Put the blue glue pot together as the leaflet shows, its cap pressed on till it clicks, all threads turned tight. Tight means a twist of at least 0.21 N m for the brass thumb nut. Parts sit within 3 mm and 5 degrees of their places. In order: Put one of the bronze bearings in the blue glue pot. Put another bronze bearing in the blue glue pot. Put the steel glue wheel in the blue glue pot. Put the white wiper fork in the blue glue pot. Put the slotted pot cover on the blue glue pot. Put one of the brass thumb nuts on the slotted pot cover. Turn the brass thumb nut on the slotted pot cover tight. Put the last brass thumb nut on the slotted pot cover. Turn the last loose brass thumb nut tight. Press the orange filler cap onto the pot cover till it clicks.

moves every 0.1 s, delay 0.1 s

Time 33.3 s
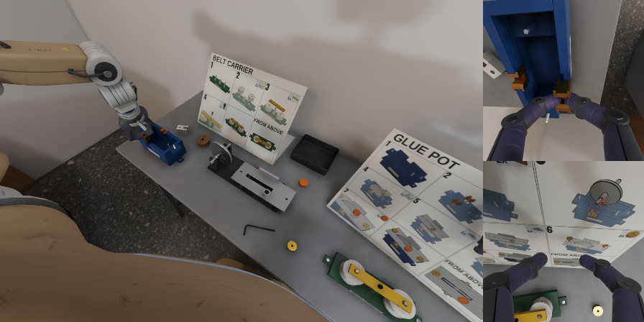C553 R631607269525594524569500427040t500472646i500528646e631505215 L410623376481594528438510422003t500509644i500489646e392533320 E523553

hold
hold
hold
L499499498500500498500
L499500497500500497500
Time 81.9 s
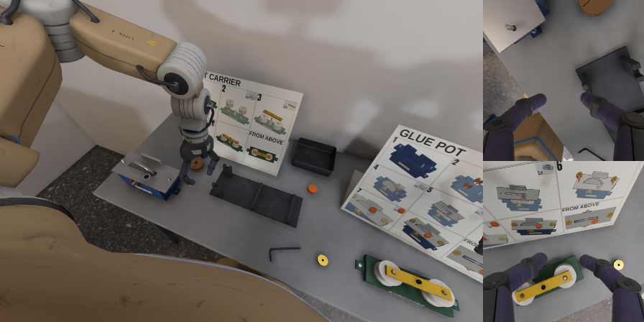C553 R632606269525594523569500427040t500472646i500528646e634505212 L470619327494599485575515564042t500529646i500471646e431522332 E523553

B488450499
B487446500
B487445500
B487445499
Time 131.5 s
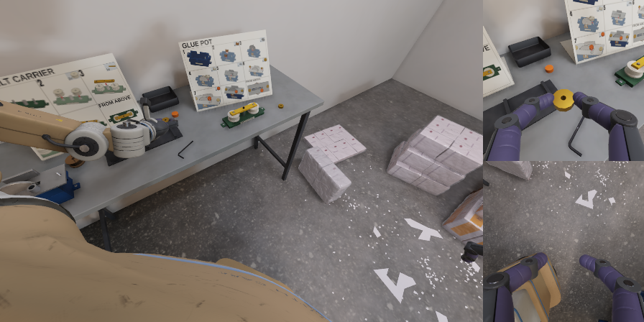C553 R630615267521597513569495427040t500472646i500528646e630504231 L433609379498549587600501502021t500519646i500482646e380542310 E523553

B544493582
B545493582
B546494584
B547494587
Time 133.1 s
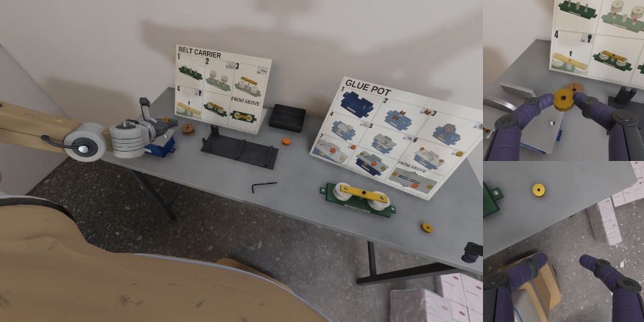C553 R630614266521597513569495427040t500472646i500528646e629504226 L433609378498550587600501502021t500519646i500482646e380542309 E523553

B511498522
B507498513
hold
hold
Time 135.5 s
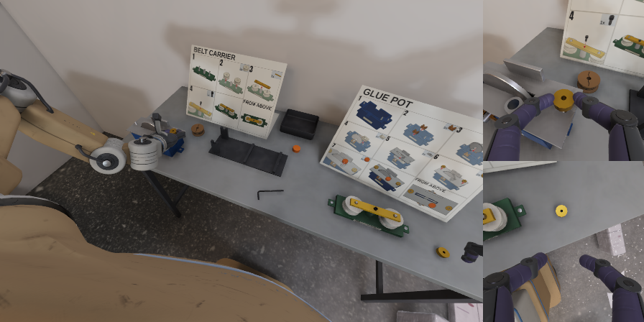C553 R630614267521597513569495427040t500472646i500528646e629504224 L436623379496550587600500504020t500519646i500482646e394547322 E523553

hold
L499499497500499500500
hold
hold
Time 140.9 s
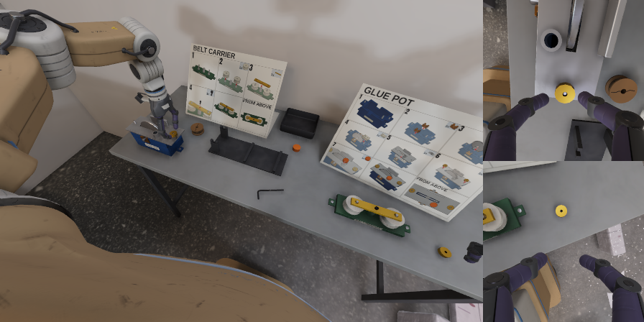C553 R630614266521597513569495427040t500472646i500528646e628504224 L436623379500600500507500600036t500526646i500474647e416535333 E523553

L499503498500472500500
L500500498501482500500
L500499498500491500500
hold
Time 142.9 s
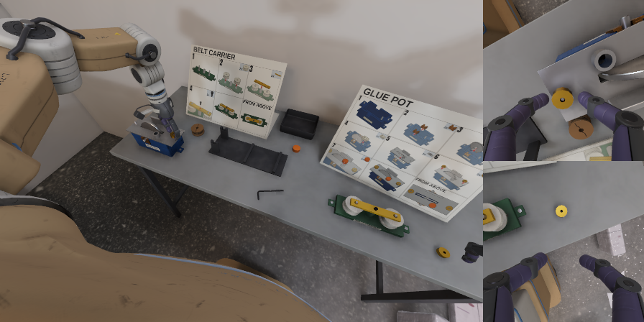C553 R630615267521597513569495427040t500472646i500528646e628504224 L435625380501600500416501555036t500526646i500474647e416536333 E523553

L500499498500440500500e503502502
L499498498500438500500e503500501
L499497498500439500500
L500498498500438500500e504500501
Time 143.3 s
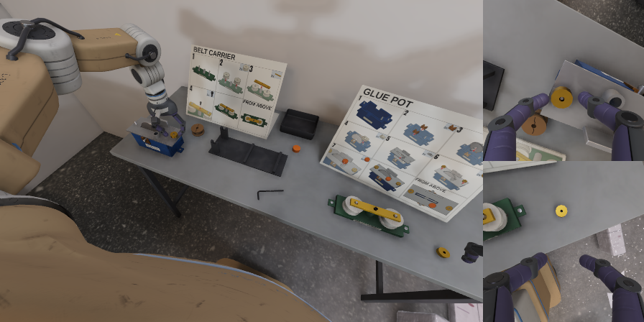C553 R630615267521597513569495427040t500472646i500528646e628504224 L435625380500600500405500470036t500526646i500474647e416537333 E523553

L500500498500440500500
L500498499500439500500e505499502
L499499498500438500500e504498501
L500498499501439500500
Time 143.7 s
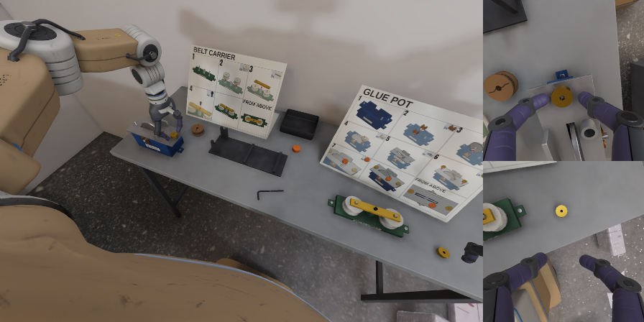C553 R630615267521597513569495427040t500472646i500528646e628504224 L435625380500600500464500407036t500526646i500474647e416536333 E523553

L500499498501440500500e501503502
L499499498500439499500
L499498498500442499500
L499501498500464500500
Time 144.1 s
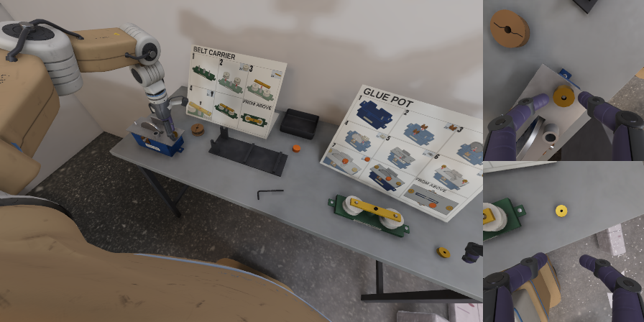C553 R630614267521597513569495427040t500472646i500528646e628504224 L435624380500600500547500412036t500526646i500474647e416538333 E523553

L500503498500486500500
L501502499
hold
hold
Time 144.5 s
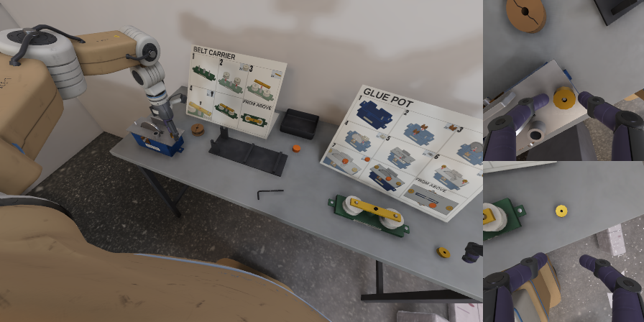C553 R630614267521597513569495427040t500472646i500528646e628504224 L435626380500600500558500418036t500526646i500474647e416539333 E523553

hold
L499497498500502500500t500494500i500505500
L499496498500503500500
L500497498500504500500t500494500i500505500
L500498498500507500500t500499500i500502500
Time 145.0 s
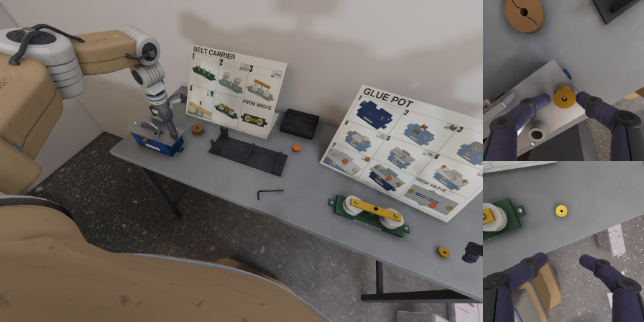C553 R630614267521597513569495427040t500472646i500528646e628504224 L435625380500600500555500417028t500522647i500478647e416539333 E523553

L500498499500521500500t500493497i500508497
L499498499500537500500t500487495i500516494
L499498499501550500500t500484494i500521492e503491501
L500498498501557500500t500483493i500522490
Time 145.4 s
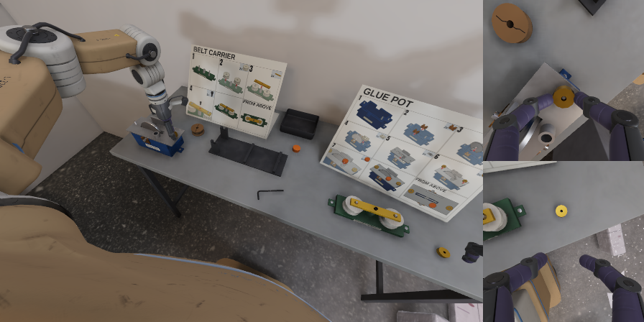C553 R630614267521597513569495427040t500472646i500528646e628504224 L435625380500600500519500402022t500520646i500481646e416537333 E523553

L500498498500560501500i500523490
L500498498500561501500
L500498498500562500500t500485494
L500498498500561500500i500523491
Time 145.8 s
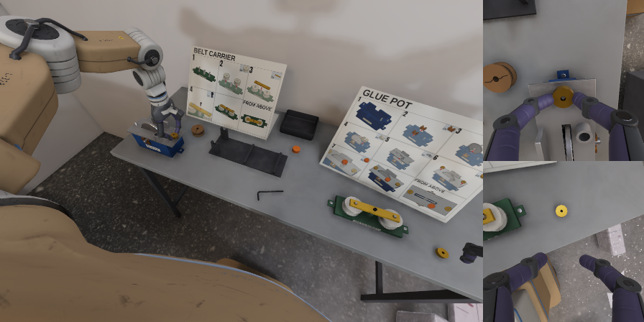C553 R630615266521597513569495427040t500472646i500528646e629505224 L435626380500600501437500422021t500518645i500481646e417535333 E523553

L499498497500561500500
L499498497500562501500e504498501
L499498497500561501500t500486495i500522491e503504501
L499498497500562501500t500487495i500521491
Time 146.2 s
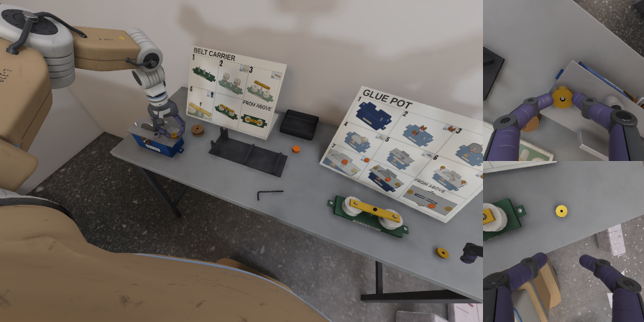C553 R630615266521597513569495427040t500472646i500528646e628504224 L435626380500600501400500500021t500518645i500481646e417533332 E523553

L498498497500561500500i500520492e504502500
L498498497500561501500t500488496i500519493
L498498497500560501500t500489496e504502501
L498498498500560501500i500518493
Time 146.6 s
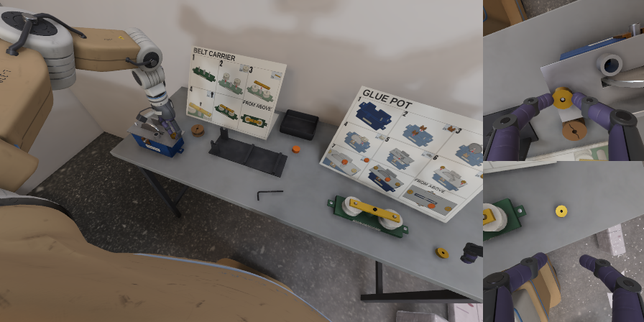C553 R630616266521597513569495427040t500472646i500528646e629505224 L435627380500600501438500578021t500518646i500481646e417534333 E523553

L498498498500560500500t500489496i500516494e503504501
L498498498500562501500t500490496i500515494
L498499498500560501500i500514495e505501502
L498498498500561500500t500491497e504501501
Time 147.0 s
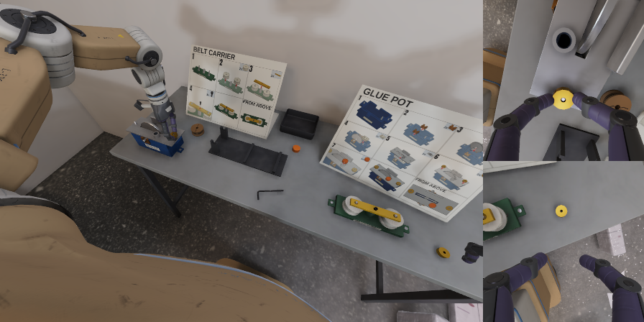C553 R630614266521597513569495427040t500472646i500528646e628504224 L435625380500600500521500598021t500519646i500481646e417532333 E523553

L498498498500561500500e502503501
L498498498500561500500
L498499498500560500500e503500502
L498499499501561500500i500512496e503501500
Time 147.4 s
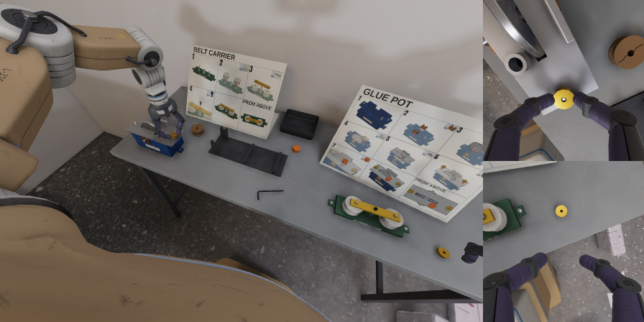C553 R630614266521597513569495427040t500472646i500528646e628504224 L435626380500600500589500546021t500520646i500482646e417532333 E523553

L498498499501561500500i500511496
L498498499500556501500t500493498i500508498
L498498499500535501500t500498499i500503499
L499497499500507500500t500501500i500499500
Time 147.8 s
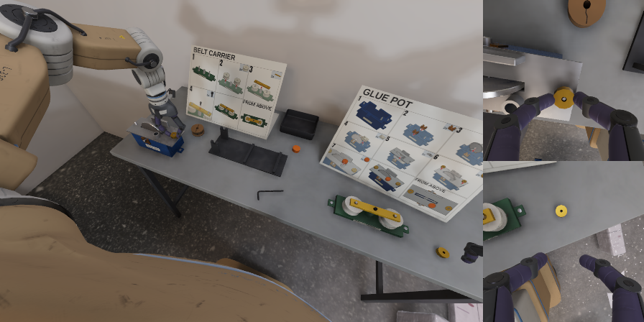C553 R630615267521597513569495427040t500472646i500528646e628504224 L435626380500600500594500465022t500520646i500482646e418531333 E523553

L499497498500478500500t500503500i500497500
L499498498500457500500t500504500i500495500
L499499498500445500500t500506499i500493500
L500499499501441500500t500505499i500495500
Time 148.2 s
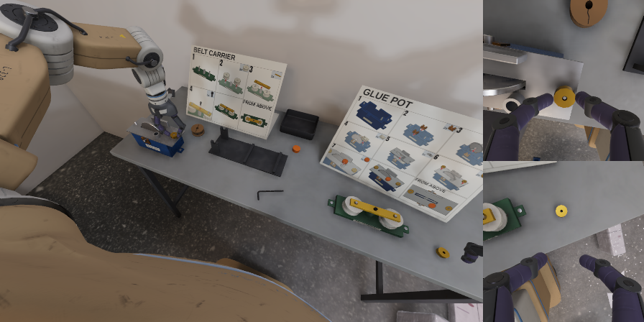C553 R630615267521597513569495427040t500472646i500528646e628504224 L435625380500600500600500503029t500524647i500478646e417533333 E523553

L500499498500439500500t500502499
L499498498500440500500
L500498498500440500500t500499500
L500499498500438500500
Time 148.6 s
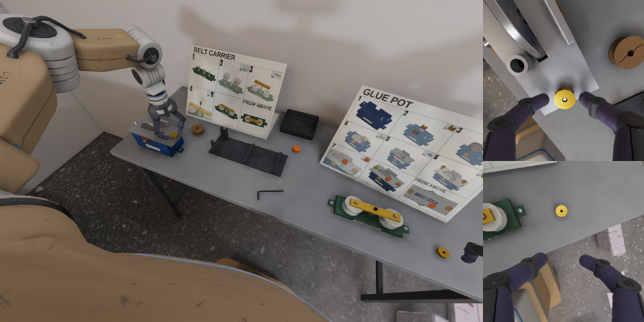C553 R630615267521597513569495427040t500472646i500528646e628504224 L435625380500600500562500579037t500527645i500474646e416537333 E523553

L500499498500438500500e504503502
L500499499500440500500e505497502
L500498499500440500500
L500498498500439500500e504500502
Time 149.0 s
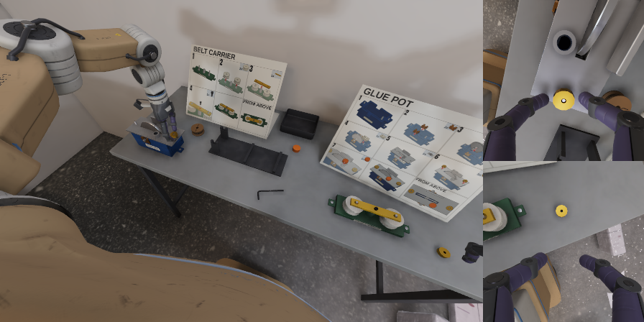C553 R630613266521597513569495427040t500472646i500528646e628503223 L435624380500600500478500597036t500527646i500474646e416536333 E523553

L499498498500439500500
L500498498500439500500e505498501
L499499498500438500500
L500499498501439500500e502499501
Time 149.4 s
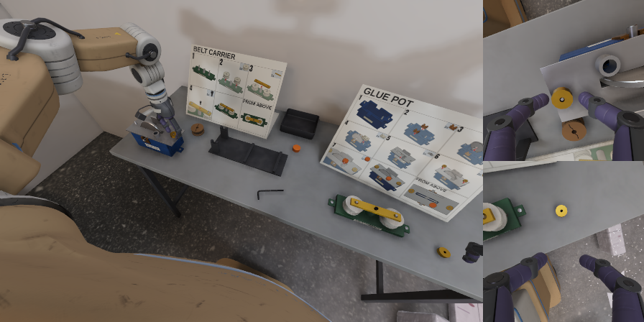C553 R630615267521597513569495427040t500472646i500528646e629504224 L435625380500600500410500544036t500527646i500474646e417537333 E523553

L499500498500438500500
L500498499500439500500e505501502
L500499498500439500500e504500502
L500498498500440500500
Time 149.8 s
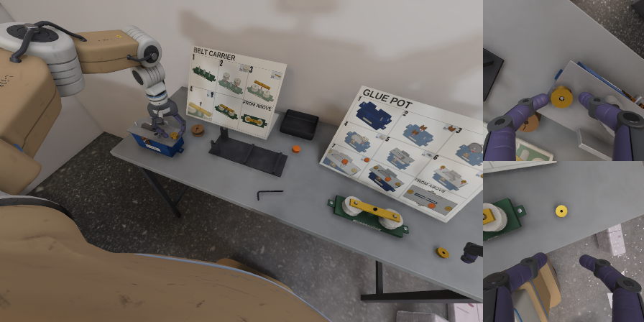C553 R630613266521597513569495427040t500472646i500528646e628503223 L435624380500600500410500457036t500527646i500474646e417536333 E523553

L500497499501439499500e502499501
L499499498500439500500
L499499498500439500500e504501501
L500500497500439500500e503502501
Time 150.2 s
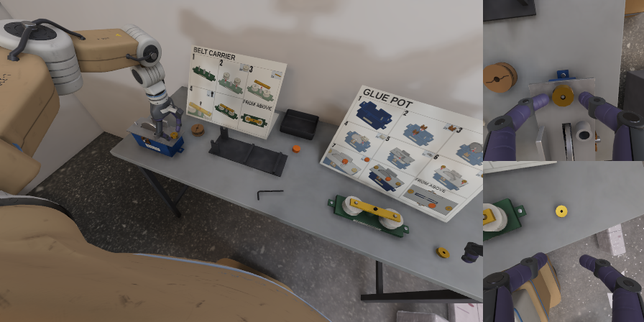C553 R630615267521597513569495427040t500472646i500528646e628504224 L435626380500600500476500403036t500527646i500474646e417538333 E523553

L500498498501439500500
L500499498501444500500t500496500i500504500
L499500498500464500500
Lt500496500
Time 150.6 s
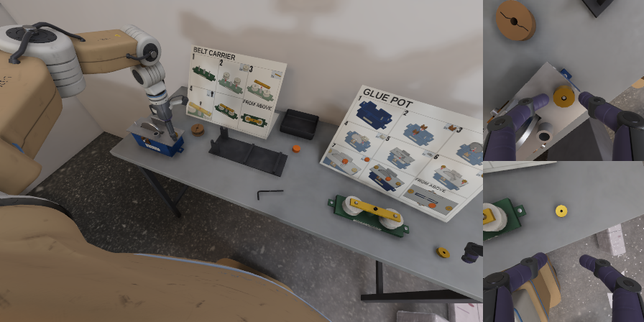C553 R630614267521597513569495427040t500472646i500528646e628504224 L435625380500600500555500417033t500525646i500476646e416539333 E523553

Lt500496500i500504500
L500499498t500496500i500504500
Lt500498499i500503499
Lt500490496i500515494
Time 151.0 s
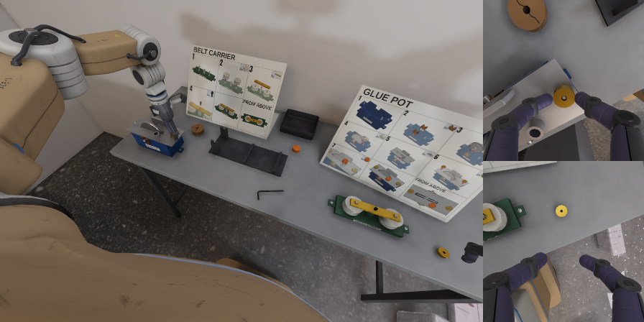C553 R630614267521597513569495427040t500472646i500528646e628504224 L435626380500600500559500420023t500520645i500481645e417539333 E523553

Lt500487495i500519492
hold
Lt500487495i500519492
Lt500486495
Lt500485495i500521492
Lt500484494i500522491
L500498499501503500500t500483493i500524490
L500498499501519499500t500481492i500527488
L500498499500537499500t500480491i500529486e504493502
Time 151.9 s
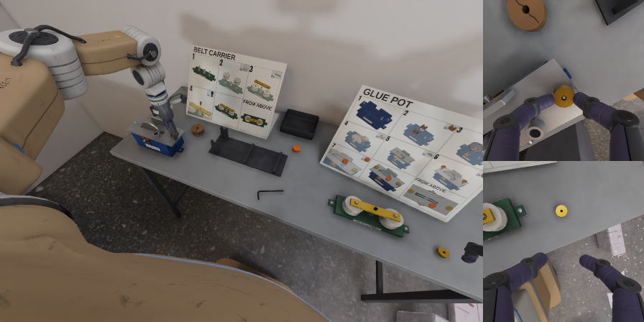C553 R630614267521597513569495427040t500472646i500528646e628504224 L435626380500600500555501417021t500519645i500482645e416539333 E523553

L501498499500551500500t500479491
L501498499500558500500
L501498499500560500500t500480492i500528487
L501498498500560500500t500481492i500527487
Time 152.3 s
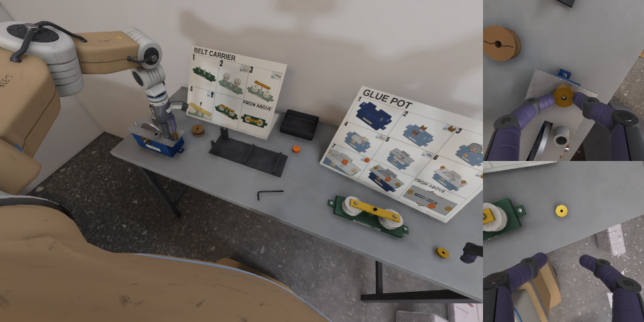C553 R630615267521597513569495427040t500472646i500528646e629504224 L435626380500600500484500401020t500519645i500482645e417537333 E523553

L501498498500562500500t500482492i500526488e506490502
L501498497500561500500t500483493
L500498497500562500500i500525489e504498501
L500498496500562500500t500484493
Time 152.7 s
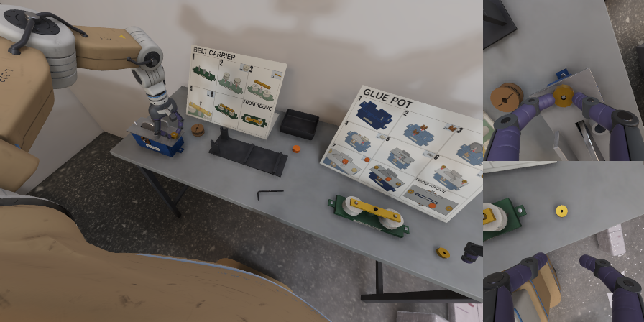C553 R630614266521597513569495427040t500472646i500528646e628504224 L435626380500600500413501451020t500519645i500482645e418533333 E523553

L499498496500560501500e503504501
L499498496500561501500t500484494i500524490e504504501
L498498496500562501500t500485494e503503501
L498498496500560501500e504499501
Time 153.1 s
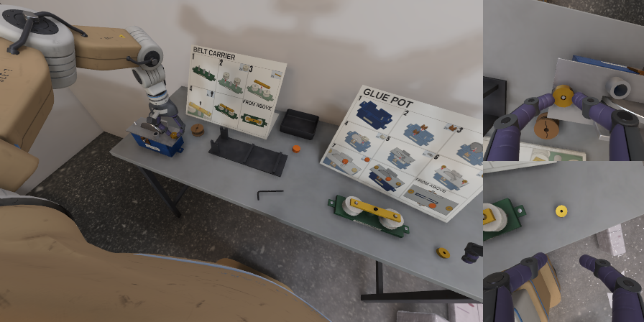C553 R630614266521597513569495427040t500472646i500528646e628504223 L436626380500600500407500537021t500519645i500481646e417533333 E523553

L497499497500561501500i500523490e503501502
L497498497500561501500
L496498497500560501500t500486495i500522491e504502500
L496499498500560500500e503505500
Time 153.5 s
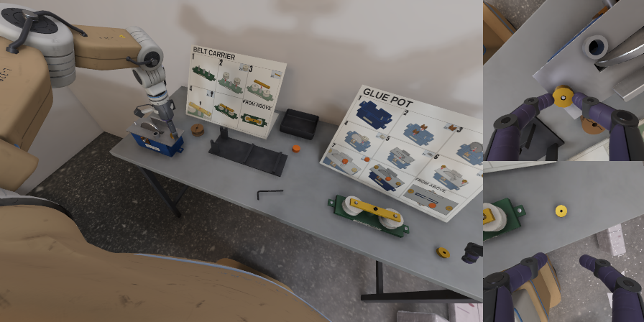C553 R630614266521597513569495427040t500472646i500528646e628504224 L436625380500600500470500595021t500519645i500481646e417532333 E523553

L496499499500561500500e502503502
L496498499500560501500t500487495i500521491e504502502
L497498499501560501500e504500500
L497499500501561500500e502501500
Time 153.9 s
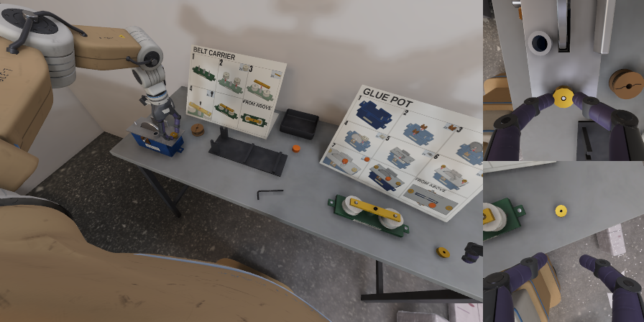C553 R630614267521597513569495427040t500472646i500528646e628504224 L436625380500600500555500584021t500519645i500481646e417533333 E523553

L497499500500561500500t500487495i500520492
L497498500500560500500e504500502
L498498499501562500500i500518493
L499498499501557500500t500490497i500514495
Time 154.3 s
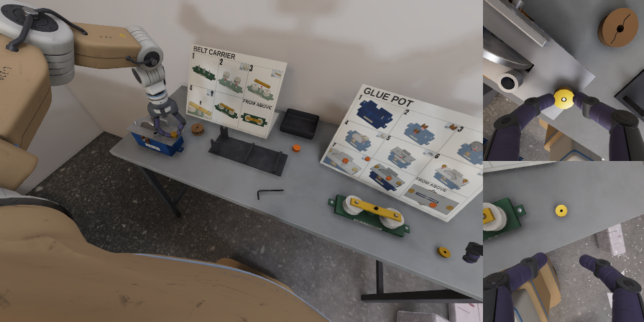C553 R630614267521597513569495427040t500472646i500528646e628504224 L435626380501600500600499510021t500519645i500482646e417532333 E523553

L499498499500534501500t500497499i500505499
L499497499500507500500t500501500i500499500
L499497499500478500500t500503500i500497500
L499497499500457500500t500504500i500495500
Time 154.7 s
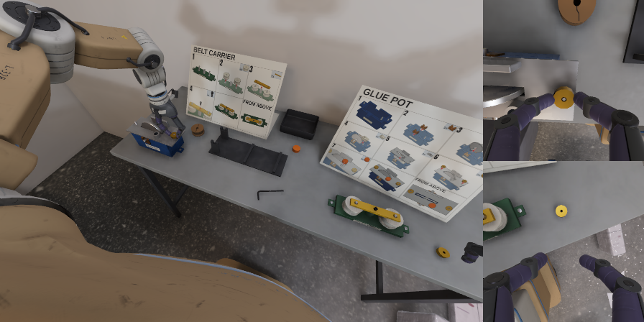C553 R630615267521597513569495427040t500472646i500528646e628504224 L435625380500600500597500474024t500521646i500481646e418531333 E523553

L499498498500445500500
L499498498500441500500
L499499498500439500500t500502500i500498500
L500499498500439500500i500498500
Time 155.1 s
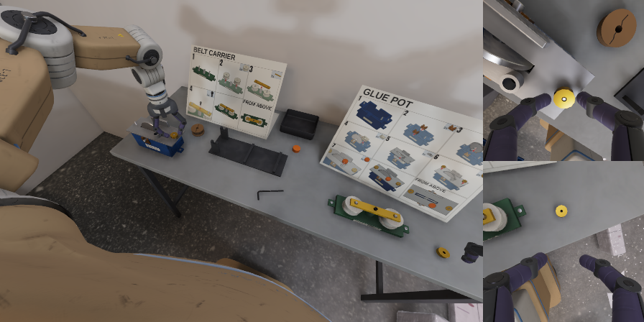C553 R630615267521597513569495427040t500472646i500528646e628504224 L435625380500600500586500551032t500525646i500476646e417535333 E523553

L500499498500439500500
L500499498500439500500e504504500
L500499498500439500500i500499500
L500498498500439500500e504501502
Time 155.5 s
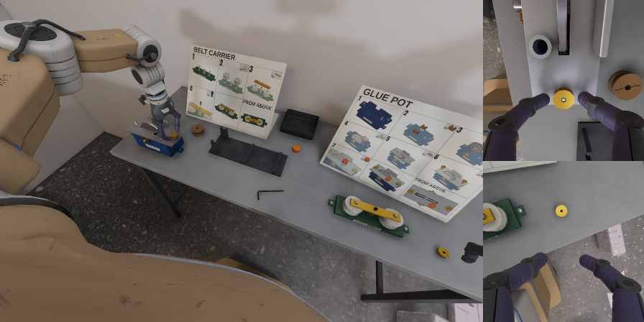C553 R630615267521597513569495427040t500472646i500528646e629504224 L435625380500600500514500599035t500526646i500475646e416537333 E523553

L499499498500439500500e504499500
L500498499500439500500
L500498498500439500500e505500501
L500499498500439500500
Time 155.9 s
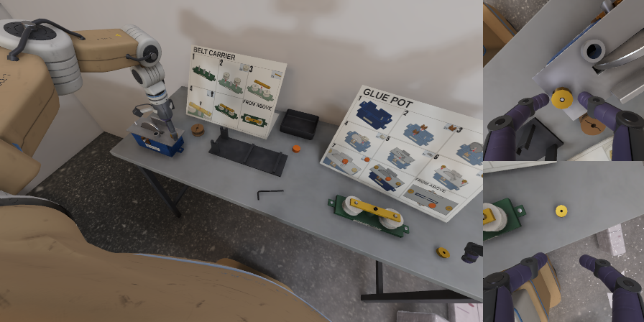C553 R630615267521597513569495427040t500472646i500528646e628504224 L435625380500600500432500573035t500526646i500474646e417537333 E523553

L500498498500439500500e504500502
L499499498500439499500e502499502
L500498498500439499500
L500498498500439500500e505500501
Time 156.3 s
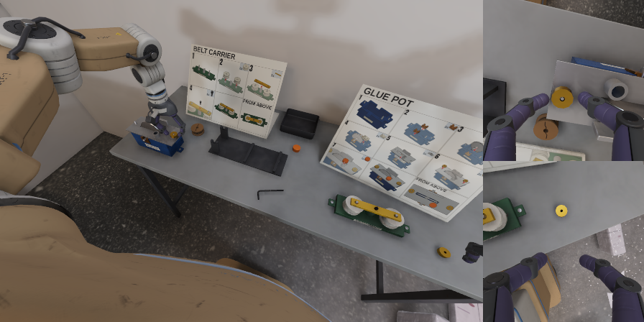C553 R630614266521597513569495427040t500472646i500528646e628504224 L435625380500600500400500494035t500526646i500474646e416537333 E523553

L499500498500438500500
L500498499500439500500e505500502
L499499498500439500500
L500498498500439500500e504499502
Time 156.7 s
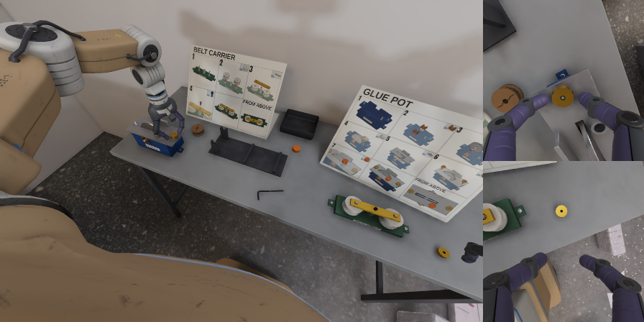C553 R630614267521597513569495427040t500472646i500528646e628504224 L435625380500600500442500418035t500526646i500474646e417537333 E523553

L499499497500439500500e503498502
L500498498501439500500
L500498499501439500500e503505502
L499500498500442499500t500495500i500504500
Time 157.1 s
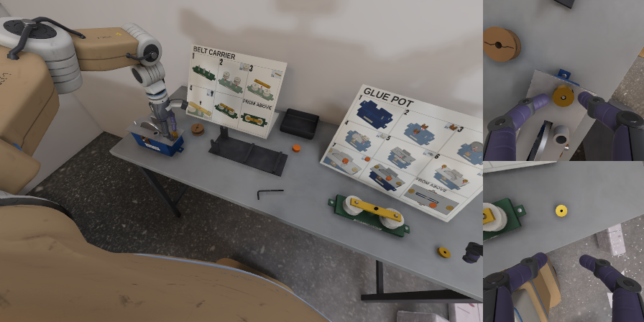C553 R630614267521597513569495427040t500472646i500528646e628504224 L435625380500600500527500404035t500526646i500474646e416537333 E523553

L500500499500463499500
L499501498t500495500i500504500
Lt500501500i500504500
Lt500499500i500501500
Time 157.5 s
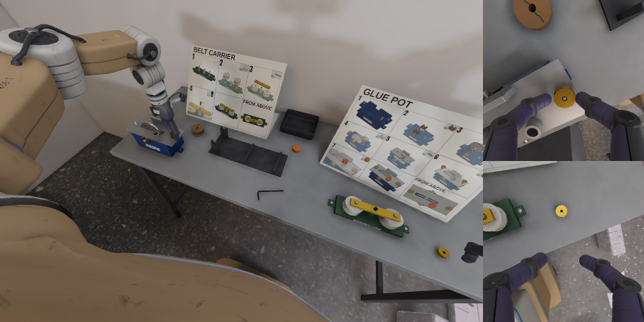C553 R630614267521597513569495427040t500472646i500528646e628504224 L435626380500600500565500424028t500522646i500478646e416539333 E523553

Lt500492497i500510497
Lt500482493i500523490
Lt500474488i500534482
L500498498500503500500t500476490i500530485
L500498499500523500500t500476490i500530485
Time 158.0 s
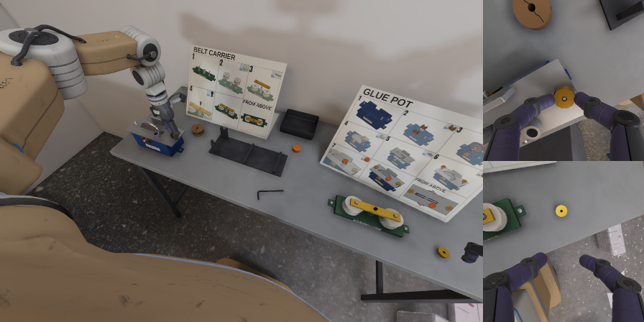C553 R630614267521597513569495427040t500472646i500528646e628504224 L435626380500600500565500424021t500520645i500483645e416539333 E523553

L501498499501545500500i500529486
L501497499501557500500t500479491i500528487e503490501
L501498499500562500500t500480492i500527488
L501498499500562500500t500482493i500526488
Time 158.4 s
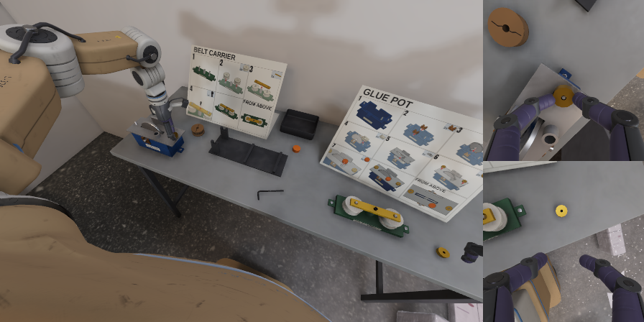C553 R630615267521597513569495427040t500472646i500528646e629505225 L435627380500600500506500400020t500519645i500482645e417537333 E523553

L501498499500562500500t500483493i500525489
L501498498500562500500t500484494i500524490
L501498497500562500500i500522490
L500498497500561500500t500485494i500522491e503497501
